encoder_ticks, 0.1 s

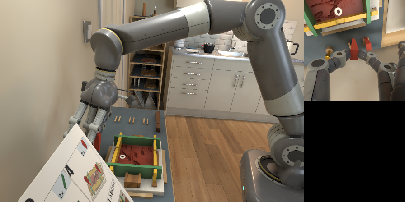R joints 4 24 24 87 -23 73 -97, 643 174 143, 10 15 -98, -9 99 15, 12, tips 0 -19 175, 30 105 172, 0 16 177, -30 100 174. Torso joints 562. Base. Camera 327 604 488, 28 -87 -40, -94 -34 8
2096,2324,2316,3036,1781,2883,941,12,0,-19,175,30,105,172,0,16,177,-30,100,174,562,0,0,2048

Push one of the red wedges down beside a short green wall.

2081,2289,2297,3071,1792,2871,1048,0,0,0,167,30,102,173,0,-13,163,-30,96,176,562,0,0,2048
